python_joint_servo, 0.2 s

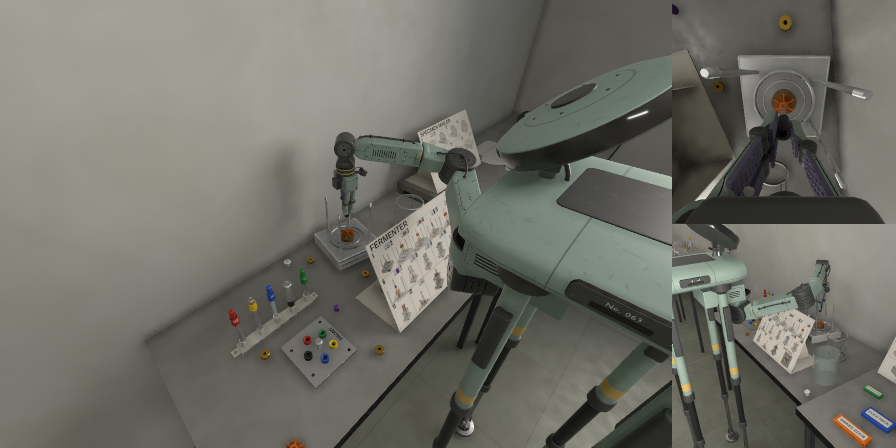R joints 55 107 -80 95 108 -98 -36, 735 -44 196, 0 0 -100, 98 -20 0, 15. Torso joints 614. Base. Camera 31 601 862, 61 -51 -61, -67 -74 -4
arm.servo_j([0.962, 1.860, -1.397, 1.662, 1.879, -1.706, -0.622])
arm.gripper.move(0.015)
torso.move(0.614)
base.move(0.000, 0.000, 0.000)

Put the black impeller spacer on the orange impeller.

arm.servo_j([0.965, 1.829, -1.418, 1.685, 1.849, -1.685, -0.613])
arm.gripper.move(0.000)
